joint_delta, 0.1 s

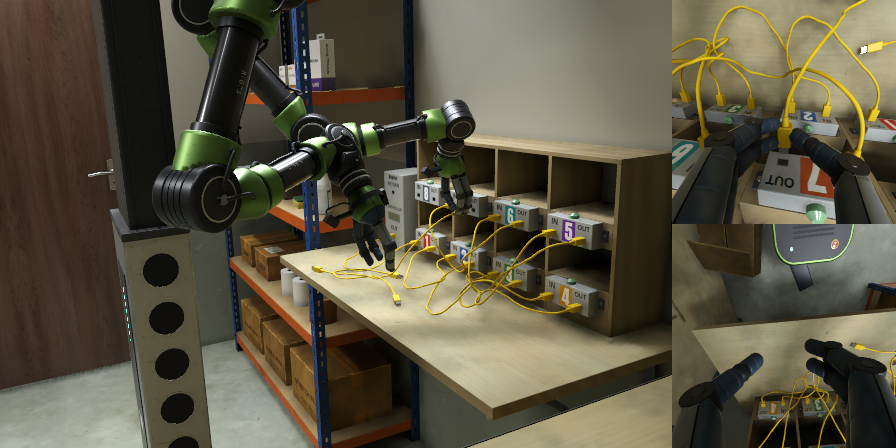R joints -29 -34 136 -43 -106 -67, 285 -214 1060, 26 0 -96, 0 100 0, 46, tips 0 -31 145, 12 31 147, -12 32 146. L joints -24 32 68 -34 -104 -73, 643 30 1071, 14 -12 -98, 5 99 -12, 10, tips 0 14 144, 12 -13 146, -12 -12 146. Torso joints 833. Base. Camera -247 -1193 1402, 40 89 -23, 91 -42 -5

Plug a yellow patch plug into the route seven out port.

R500500500500500500501t500500500i500501500m500500500 L500500500501500500490t500482492i500518492m500517492 B500500500
